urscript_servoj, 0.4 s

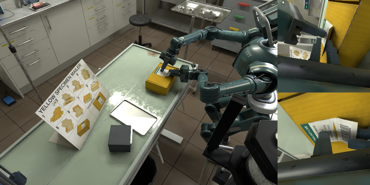R joints 93 -7 -88 49 -93 69 -24, 596 130 89, 28 30 -91, -95 19 -23, 0. L joints 96 44 -120 127 -5 -75 21, 533 138 96, 97 -10 -22, -22 3 -98, 14. Torso joints 309. Base. Camera 368 1131 909, 26 -65 -72, -93 -37 0
servoj([1.6184, -0.1231, -1.5391, 0.8568, -1.6206, 1.2008, -0.4210]) # right
rq_move(255) # right
servoj([1.6755, 0.7594, -2.0932, 2.2138, -0.0861, -1.3114, 0.3583]) # left
rq_move(223) # left
set_torso([0.309])
set_base([0.000, 0.000, 0.0000])

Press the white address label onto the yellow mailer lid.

servoj([1.6120, -0.1257, -1.5427, 0.8496, -1.6223, 1.1977, -0.4259]) # right
rq_move(254) # right
servoj([1.6783, 0.7599, -2.0906, 2.2134, -0.0815, -1.3103, 0.3557]) # left
